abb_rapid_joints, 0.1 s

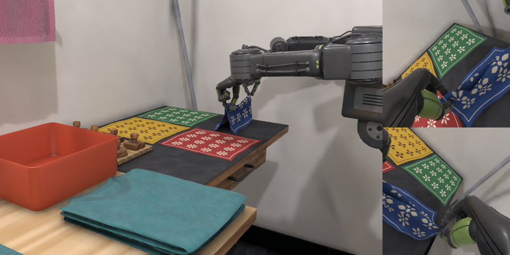R joints 87 57 -90 90 72 -54 28, 588 -296 881, -1 1 -100, 98 19 -1, 0, tips 15 37 124, 20 50 123, 7 45 62, -10 43 56, -22 42 51. L joints 83 1 -89 72 -133 76 -106, 573 -90 855, 0 0 -100, -100 4 0, 0, tips 15 -39 123, 17 -54 124, 6 -45 63, -10 -43 56, -22 -42 51. Torso joints 344. Base. Camera -176 1244 1201, 55 -79 -27, -82 -57 2
T_ROB_R: MoveAbsJ [86.7,56.5,-89.6,89.6,72.3,-54.0,27.7], vmax, fine, tool0;
T_ROB_R: g_MoveTo 0.0;
T_ROB_R: Set_thumb [15.4,37.5,123.7];
T_ROB_R: Set_index [19.9,50.0,123.5];
T_ROB_R: Set_middle [6.9,44.7,62.5];
T_ROB_R: Set_ring [-10.3,42.9,55.7];
T_ROB_R: Set_little [-22.2,41.6,50.8];
T_ROB_L: MoveAbsJ [82.6,0.7,-89.0,72.0,-132.6,76.1,-106.1], vmax, fine, tool0;
T_ROB_L: g_MoveTo 0.0;
T_ROB_L: Set_thumb [14.8,-38.7,123.5];
T_ROB_L: Set_index [16.7,-54.1,123.8];
T_ROB_L: Set_middle [6.3,-44.9,63.0];
T_ROB_L: Set_ring [-10.1,-42.7,55.7];
T_ROB_L: Set_little [-22.1,-42.2,50.9];
Set_torso [343.9];
Set_base [0.0,0.0,0.0];

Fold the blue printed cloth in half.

T_ROB_R: MoveAbsJ [87.7,55.3,-88.8,87.5,73.7,-55.3,26.2], vmax, fine, tool0;
T_ROB_R: Set_thumb [17.0,52.1,118.8];
T_ROB_R: Set_index [19.1,39.8,118.9];
T_ROB_R: Set_ring [-10.8,43.4,56.2];
T_ROB_R: Set_little [-21.4,41.3,50.9];
T_ROB_L: MoveAbsJ [83.8,0.1,-88.2,69.8,-131.3,75.8,-108.1], vmax, fine, tool0;
T_ROB_L: Set_thumb [16.9,-52.5,118.2];
T_ROB_L: Set_index [18.6,-43.1,119.5];
T_ROB_L: Set_middle [6.3,-45.0,63.0];
T_ROB_L: Set_ring [-10.5,-42.3,55.9];
T_ROB_L: Set_little [-21.7,-42.2,51.1];
